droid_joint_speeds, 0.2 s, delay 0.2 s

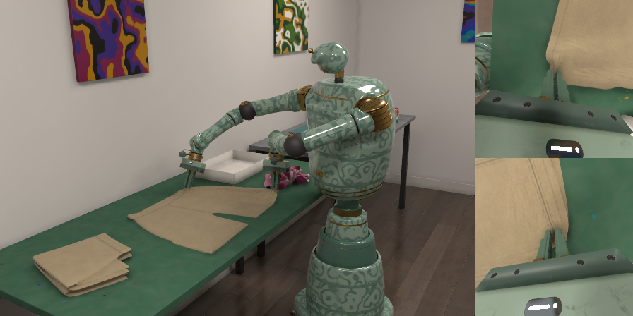R joints 80 49 -101 60 114 -46 -21, 619 -395 37, 39 19 -90, 60 -79 9, 8. L joints 75 -19 -104 85 -149 109 -65, 286 -146 55, 11 10 -99, 67 -75 0, 4. Torso joints 341. Base. Camera 1189 1675 764, -36 -89 -27, -93 38 -3

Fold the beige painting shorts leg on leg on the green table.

[0.25, -0.10, -0.23, 0.15, -0.39, -0.22, 0.55, 0.93, 0.27, 0.20, 0.13, 0.23, 0.35, -0.12, 0.06, 1.00, 0.002, 0.000, 0.000, 0.00]
